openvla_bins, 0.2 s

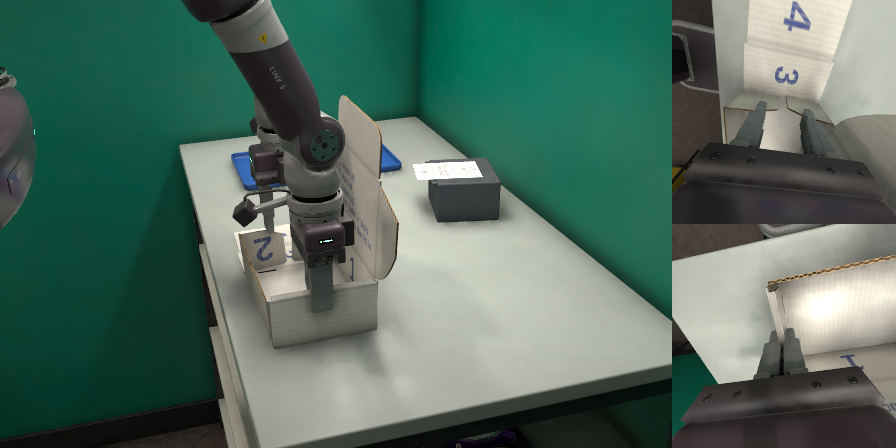R -21 99 1010, 3 91 42, -28 -40 87, 8. L -74 -6 1189, 4 90 43, 96 -16 24, 49. Base. Camera 585, -4 -90 -43

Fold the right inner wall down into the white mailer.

128 132 130 128 128 128 0 127 129 127 128 128 128 136 128 128 128
